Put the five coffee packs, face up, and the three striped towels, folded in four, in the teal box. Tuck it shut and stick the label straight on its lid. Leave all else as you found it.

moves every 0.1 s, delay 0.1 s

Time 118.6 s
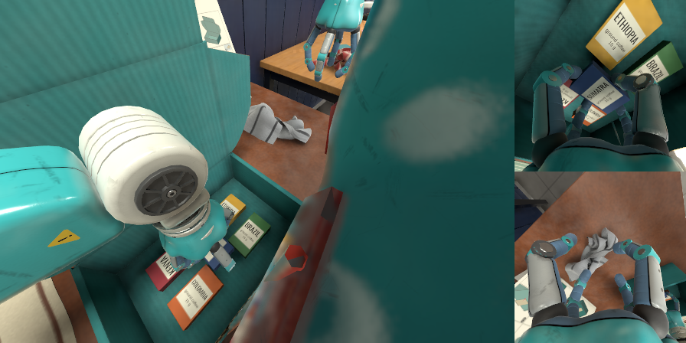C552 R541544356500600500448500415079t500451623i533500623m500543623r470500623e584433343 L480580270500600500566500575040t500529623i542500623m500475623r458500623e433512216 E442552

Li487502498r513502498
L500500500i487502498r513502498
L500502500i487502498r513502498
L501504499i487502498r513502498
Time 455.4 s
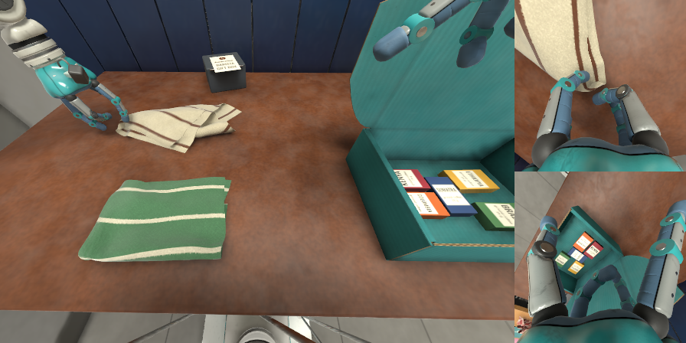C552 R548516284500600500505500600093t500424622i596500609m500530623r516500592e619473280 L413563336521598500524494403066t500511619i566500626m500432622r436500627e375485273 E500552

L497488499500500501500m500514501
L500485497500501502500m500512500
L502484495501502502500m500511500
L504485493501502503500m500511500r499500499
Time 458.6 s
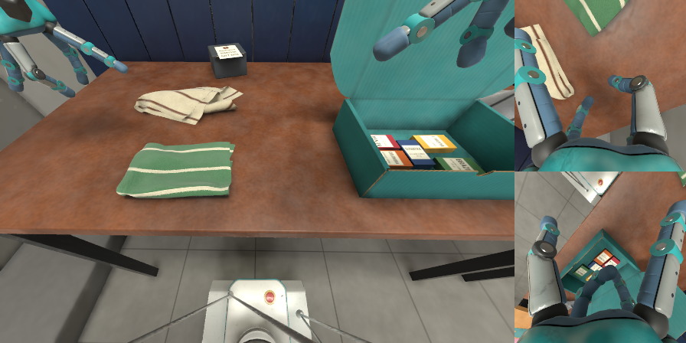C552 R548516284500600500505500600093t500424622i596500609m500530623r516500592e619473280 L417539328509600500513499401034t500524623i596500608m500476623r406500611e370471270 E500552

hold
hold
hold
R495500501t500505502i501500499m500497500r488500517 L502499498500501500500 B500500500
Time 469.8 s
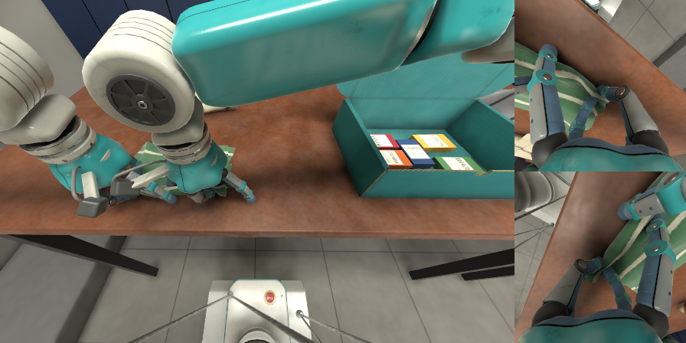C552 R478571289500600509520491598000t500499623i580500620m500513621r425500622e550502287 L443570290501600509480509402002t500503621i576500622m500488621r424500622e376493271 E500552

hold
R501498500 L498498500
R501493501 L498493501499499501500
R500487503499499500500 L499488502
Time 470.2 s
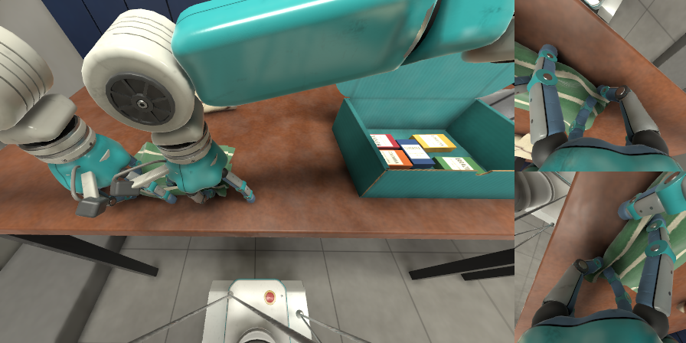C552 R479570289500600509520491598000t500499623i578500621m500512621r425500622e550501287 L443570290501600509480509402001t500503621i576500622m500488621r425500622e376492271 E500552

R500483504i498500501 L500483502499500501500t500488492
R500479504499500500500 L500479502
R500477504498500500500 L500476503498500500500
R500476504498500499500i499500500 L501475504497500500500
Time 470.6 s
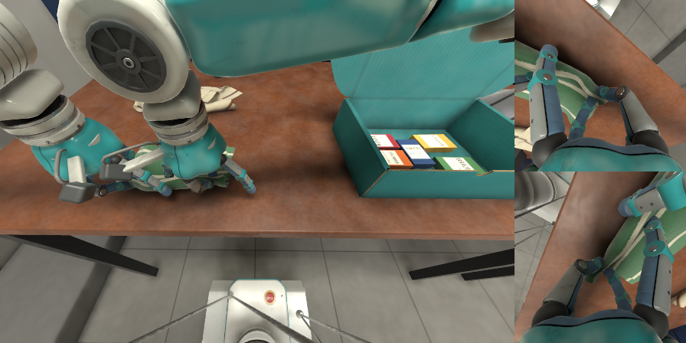C552 R479563291500600507519493598000t500499623i576500622m500513621r425500622e551497289 L443562291499600507480507402000t500502621i576500622m500488621r425500622e375487272 E500552

R500476504498500499500 L501476504497500500500
R500476504497500500500 L501476504497500500500
R500476504497500500500 L501476505497500500500
R501476505497500500500 L501476505498500500500
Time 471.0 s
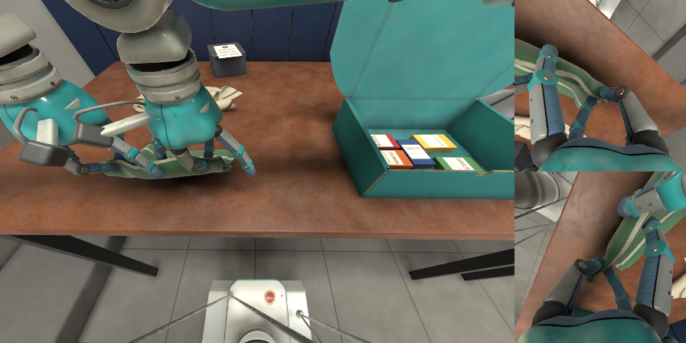C552 R479553293500600503519497598000t500499623i575500622m500513621r425500622e551493291 L443552293500600502480502402000t500502621i576500622m500488621r425500622e375481274 E500552

R501476504 L500477505498500500500
R501476503499500500500e501486505 L501477504
R501476503e501485505 L501476503
R501476503 L501475504
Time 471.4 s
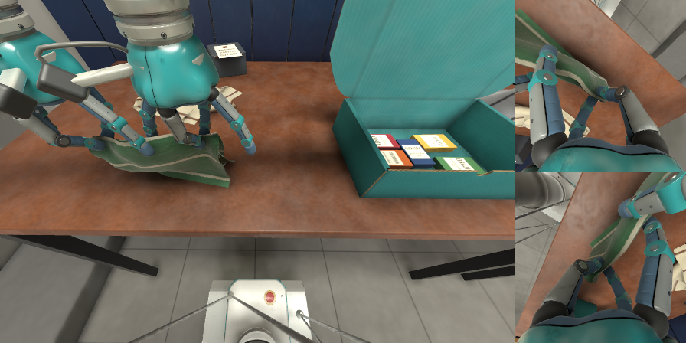C552 R479543295500600500519500598000t500499623i575500622m500513621r425500622e552487293 L444542295500600500480500402000t500502621i576500622m500488621r425500622e375475275 E500552

R501476503 L502476503
R501476503 L502476503
R502476502 L502477503
R502479502 L502479502
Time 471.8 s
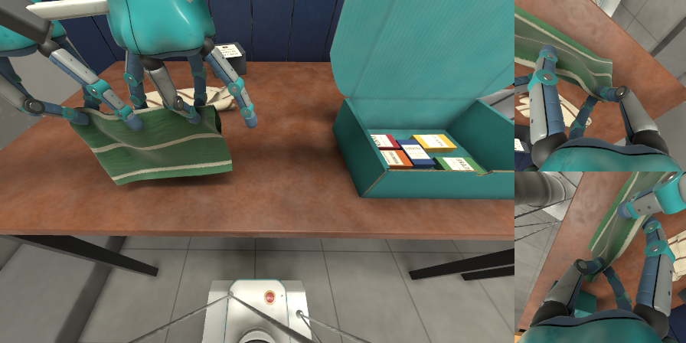C552 R480533297500600500519500598000t500499623i575500622m500513621r425500622e552482295 L444532297500600500480500402000t500502621i576500622m500488621r425500622e375469276 E500552

R501482501 L502482501
R501486501 L501486500
R501490500 L500490500
L500495500
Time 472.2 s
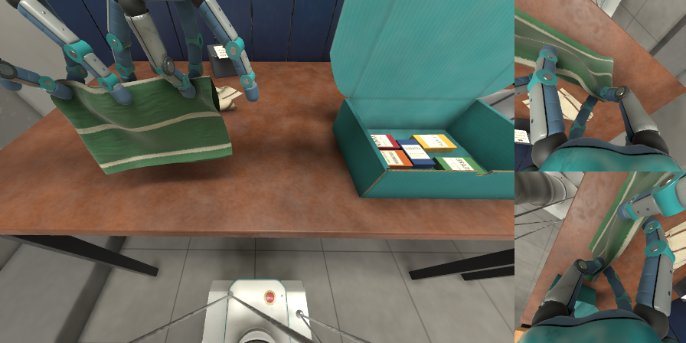C552 R480526298500600500519500598000t500499623i575500622m500513621r425500622e553479295 L445525298500600500480500402000t500502621i576500622m500488621r425500622e376466277 E500552

hold
hold
R500498499
hold
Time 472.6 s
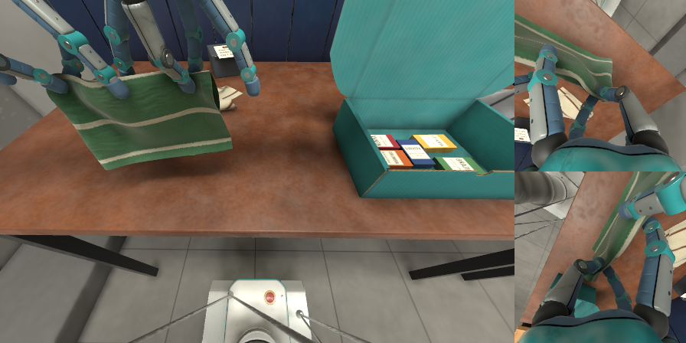C552 R480525298500600500519500598000t500499623i575500622m500513621r425500622e553479295 L445524298500600500480500402000t500502621i576500622m500488621r425500622e376466277 E500552

hold
hold
hold
hold
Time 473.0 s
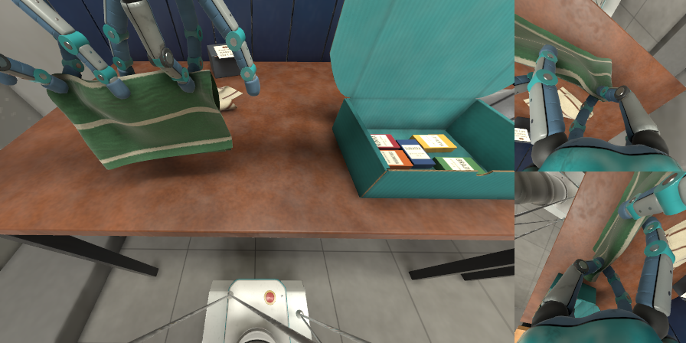C552 R480525298500600500519500598000t500499623i575500622m500513621r425500622e553479295 L445524298500600500480500402000t500502621i576500622m500488621r425500622e376466277 E500552

L500498499
hold
Lr501500500
R500499499 Lr509500503
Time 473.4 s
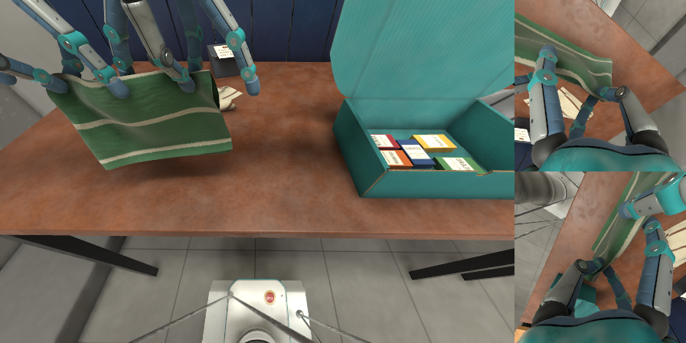C552 R480525298500600500519500598000t500499623i575500622m500513621r425500622e553479295 L445524298500600500480500402000t500502621i576500622m500488621r425500622e376466277 E500552

Lr510500504
Lr510500503
Lr510500503
Lr510500502
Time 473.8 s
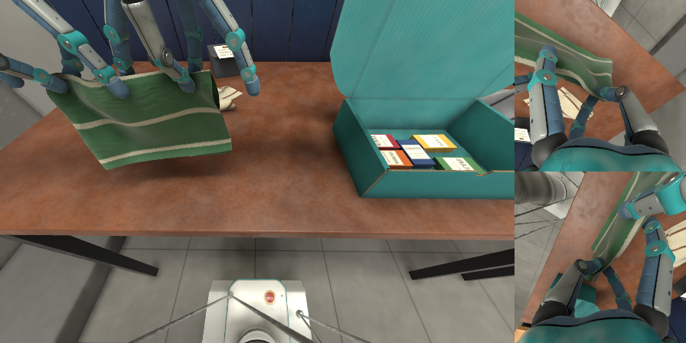C552 R480525298500600500519500598000t500499623i575500622m500513621r425500622e553479295 L445524298500600500480500402000t500502621i576500622m500488621r435500625e376466277 E500552

Lr510500502
Lr510500502
Lr510500501
hold
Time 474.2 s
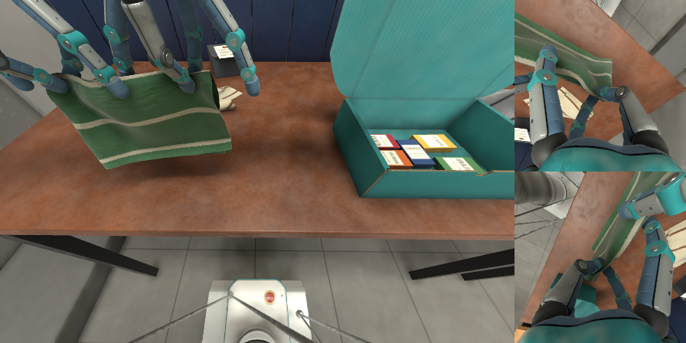C552 R480525298500600500519500598000t500499623i575500622m500513621r425500622e553479295 L445524298500600500480500402000t500502621i576500622m500488621r446500628e376466277 E500552

Lr505500500
Lr504500500
Lr504500500
Rr502500500
Rr510500504 Lr503500499
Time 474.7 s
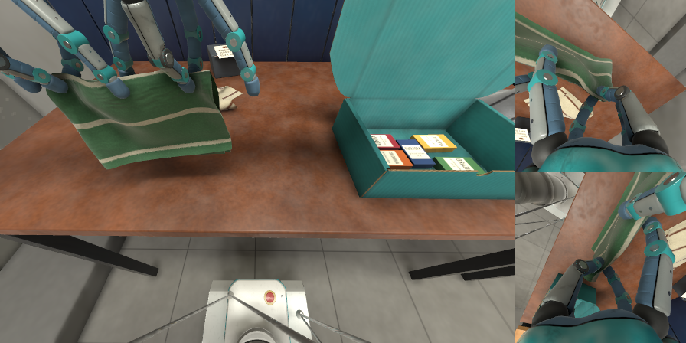C552 R480525298500600500519500598000t500499623i575500622m500513621r426500622e553479295 L445524298500600500480500402000t500502621i576500622m500488621r455500628e376466277 E500552

hold
Rr510500503 Lr502500499
Rr510500503 Lr503500499
Rr510500502 Lr503500499
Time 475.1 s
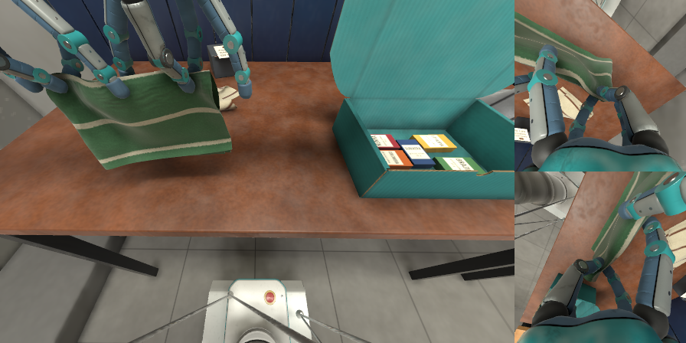C552 R480525298500600500519500598000t500499623i575500622m500513621r437500626e553479295 L445524298500600500480500402000t500502621i576500622m500488621r458500627e376466277 E500552

Rr510500502 Lr503500499
Rr510500502 Lr503500499
Rr509500501 Lr503500499
Rr507500500 Lr503500499
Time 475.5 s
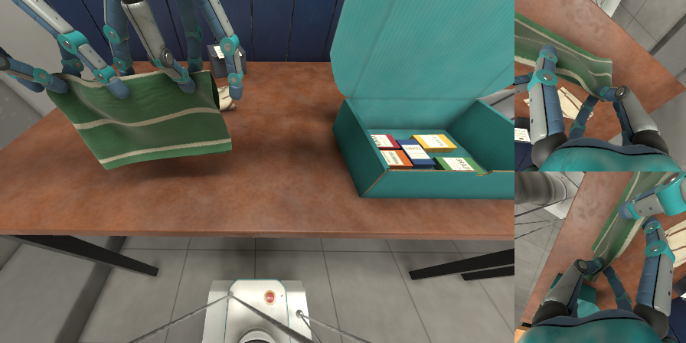C552 R480525298500600500519500598000t500499623i575500622m500513621r449500628e553479295 L445524298500600500480500402000t500502621i576500622m500488621r462500626e376466277 E500552

Lr503500499
Rr504500500 Lr503500499
Rr504500499 Lr503500499
R502498499 L502499499499499500500r503500499
R506498500499499500500r503500499 L507498498499498500500r502500499
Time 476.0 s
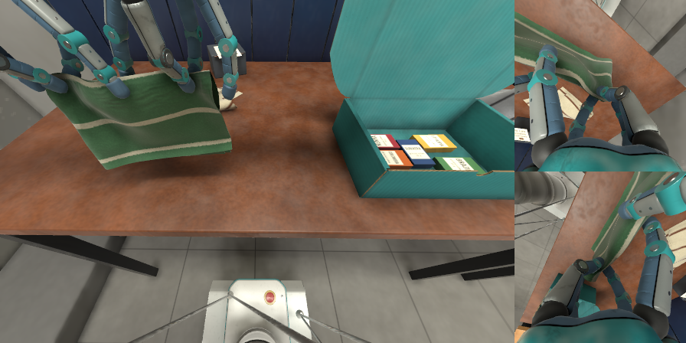C552 R481525298500600500519500598000t500499623i575500622m500513621r456500627e553479296 L445524298500600499481499402000t500502621i576500622m500488621r466500624e376466277 E500552

R512497500499497500500r504500499 L513497497500498500500
R519496500499496500500r504500499 L519496496499497500500
R524496500499496500500r504500499 L523495495499495501500
R528495501498495500500r504500499 L528495494498494500500
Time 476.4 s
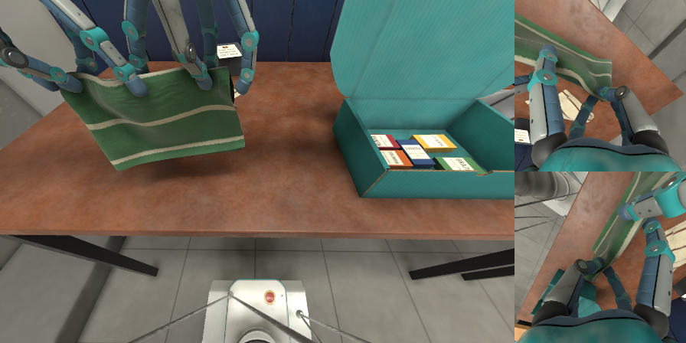C552 R488524298500600498514502599000t500499623i575500622m500513621r460500626e560479297 L453523297499600498486498401000t500502621i576500622m500488621r467500623e382467283 E500552

R531494501498494499500 L531495494498494500500
R531494501498494499500r503500499e529496502 L532494494499494500500
R530494501498494499500r503500499e530488502 L532494493499494500500
R530494501498494499500e530485501 L531494493498494499500
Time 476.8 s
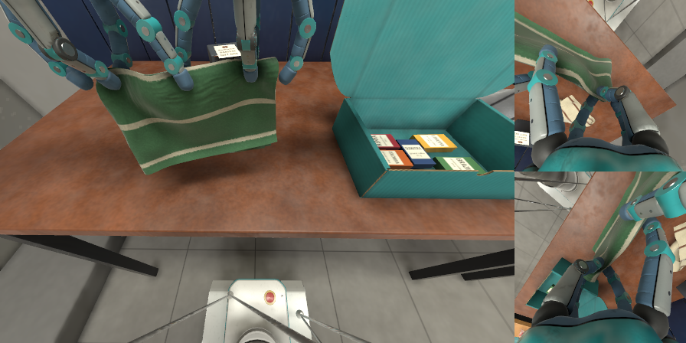C552 R502522299501600495505505600000t500499623i575500622m500513621r464500625e573477298 L467521294500600495495495400000t500502621i576500622m500488621r467500623e395468290 E500552

R530494500498494500500r503500499e529489499 L531494494498494499500
R530493500498494500500r502500499e528495497 L531493494498494500500
R530492501498494499500r502500499 L532492494499494500500
R530492501498494499500 L532493494499494499500
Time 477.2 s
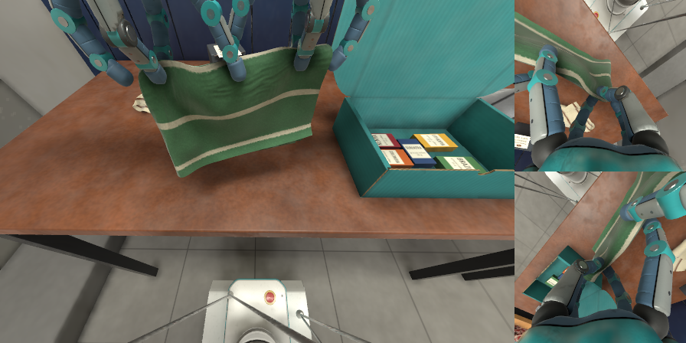C552 R515519300502600493496507600000t500499623i575500622m500513621r466500624e586473296 L481518292501600493505492400000t500502621i576500622m500488621r467500623e408468296 E500552

R529492500498494499500 L531493493498494499500
R529493500498494499500 L531493493498494499500
R529494501498494499500 L531493494499494499500
R529495501498494499500e526486491 L532495494499494499500
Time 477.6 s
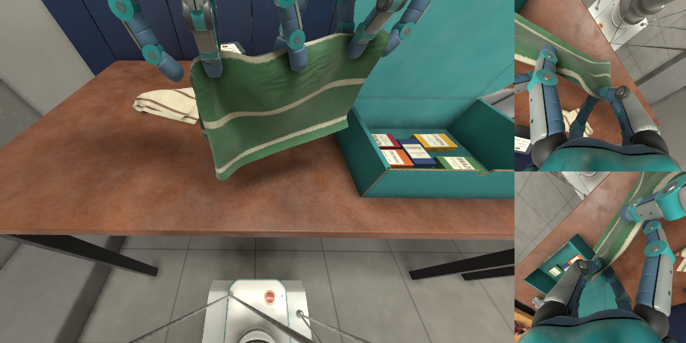C552 R528517300504599490486510598000t500499623i575500622m500512621r467500624e597472293 L495516289503599490514490402000t500502621i576500622m500488621r467500623e421468299 E500552

R529496501498494499500e526483490 L532497494499494499500
R528497500498494499500 L531498494499494500500
R528499500498494499500 L531499494498494499500
R529499501499494499500 L532499494498494499500
